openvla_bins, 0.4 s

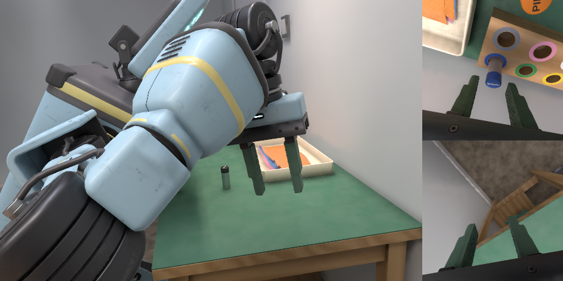R 96 62 442, 25 94 21, -89 14 43, 45. L 309 -82 1221, 56 76 33, -20 -26 94, 40. Base. Camera 1178, -11 -96 -27

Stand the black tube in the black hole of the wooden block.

128 128 128 128 128 128 104 123 118 125 128 128 128 92 128 128 128
